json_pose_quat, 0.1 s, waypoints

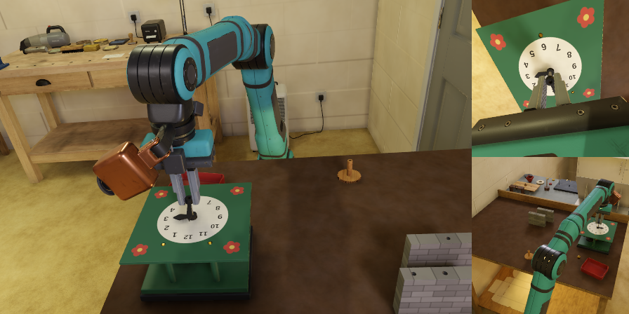R 841 -57 1067, 0 0 -100, -12 99 0, 15. Base. Camera 1335 164 1453, -83 -21 -51, -19 98 -10
{"arm": {"position": [0.841, -0.057, 1.067], "rotation": [0.002, 0.062, -0.998, -0.001], "gripper": 0.015}, "base": [0.000, 0.000, 0.000]}

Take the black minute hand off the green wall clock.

{"arm": {"position": [0.824, -0.020, 1.104], "gripper": 0.000}, "base": [0.000, -0.001, -0.001]}
